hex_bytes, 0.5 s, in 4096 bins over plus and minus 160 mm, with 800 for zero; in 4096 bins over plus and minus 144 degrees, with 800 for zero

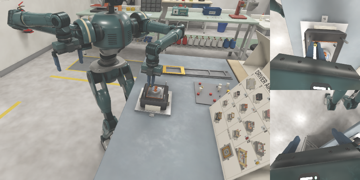R -318 369 775, 0 100 0, 68 0 74, 110. L 94 516 830, -1 100 -1, 92 0 -38, 10. Base. Camera 604, 0 56 83, 100 -1 0

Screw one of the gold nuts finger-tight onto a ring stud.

8008008008008008000007FC7FE8007FE7FE7A0C55800800800
